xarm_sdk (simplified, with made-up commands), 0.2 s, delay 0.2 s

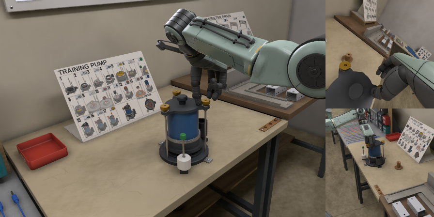R 693 -26 202, 0 0 -100, 15 -99 0, 44, tips 20 21 149, 31 84 150, 8 85 150, -13 49 79. Base. Camera 101 508 516, 78 -48 -40, -55 -83 -6
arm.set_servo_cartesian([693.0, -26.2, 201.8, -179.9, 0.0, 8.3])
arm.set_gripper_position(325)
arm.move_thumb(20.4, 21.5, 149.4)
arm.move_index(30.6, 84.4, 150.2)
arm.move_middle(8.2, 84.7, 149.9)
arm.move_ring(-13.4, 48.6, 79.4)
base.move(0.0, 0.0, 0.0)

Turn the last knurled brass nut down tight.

arm.set_servo_cartesian([683.2, -49.6, 201.9, -180.0, -0.2, 8.3])
arm.set_gripper_position(253)
arm.move_thumb(18.7, 31.6, 148.4)
arm.move_middle(8.2, 84.9, 150.0)
arm.move_ring(-13.9, 48.1, 79.4)
